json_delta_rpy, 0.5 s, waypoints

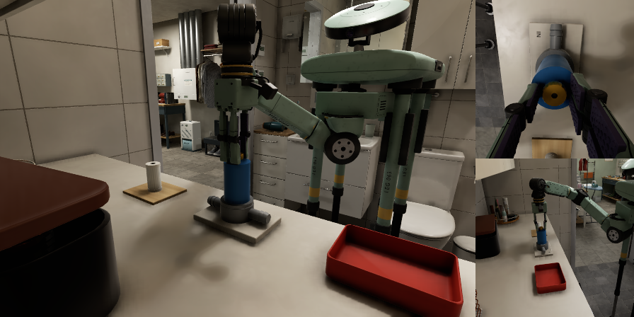R 703 -18 165, 0 0 -100, 98 17 0, 36. Base. Camera 1092 362 297, -69 -67 -26, -70 72 0

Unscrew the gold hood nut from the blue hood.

{"arm": {"position": {"x": 0.2, "y": -0.7, "z": 0.1}, "rotation": {"roll": 0.0, "pitch": -0.1, "yaw": -64.3}}, "base": {"forward": -0.1, "left": 0.1, "turn_left": 0.0}}
